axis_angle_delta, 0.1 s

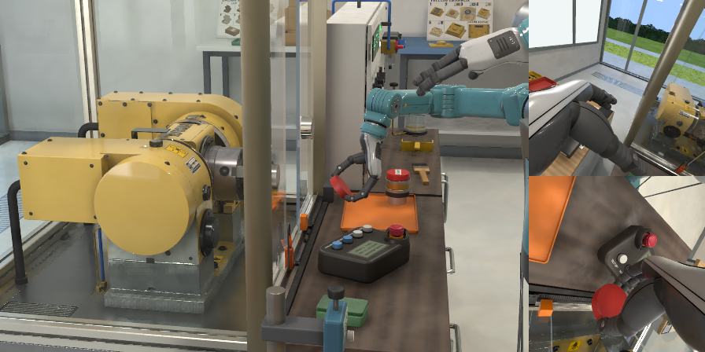R 541 -240 156, 77 -6 -63, -46 63 -63, 56, tips 15 12 124, 21 83 125, 4 83 125. L 401 333 519, 44 -67 -60, -82 -57 4, 96, tips 15 12 123, 21 -106 124, 4 -106 125. Base. Camera 628 1638 750, 5 -96 -29, -100 -5 -1

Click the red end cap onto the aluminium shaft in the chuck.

right position: 2.4 1.9 1.1; rotation: 0.00 -0.99 -0.10 9.8; gripper: 4.1; thumb: 0.2 3.1 -0.6; index: -0.1 -1.9 -0.2; middle: 0.1 -1.3 -0.2
left position: 0.0 0.0 0.0
base: 0.0 0.0 0.0
